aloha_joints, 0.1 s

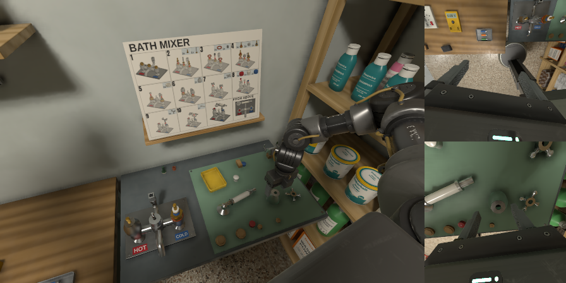R joints 83 63 -123 104 -53 -11 -50, 400 -465 79, 0 0 -100, -6 -100 0, 67. L joints 153 36 -122 122 -72 45 146, 399 270 532, 0 0 -100, -39 -92 0, 110. Torso joints 924. Base. Head -27 43. Camera 123 -39 761, 65 -33 -69, -46 -89 0
[2.662, 0.636, -2.133, 2.137, -1.259, 0.790, 2.548, 1.00, 1.456, 1.108, -2.140, 1.810, -0.919, -0.200, -0.866, 0.61, 0.924, 0.000, 0.000, 0.000, -0.476, 0.757]

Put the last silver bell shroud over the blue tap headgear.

[2.662, 0.636, -2.134, 2.137, -1.259, 0.790, 2.547, 1.00, 1.439, 1.113, -2.144, 1.784, -0.898, -0.198, -0.894, 0.61, 0.924, 0.000, 0.000, 0.001, -0.474, 0.758]
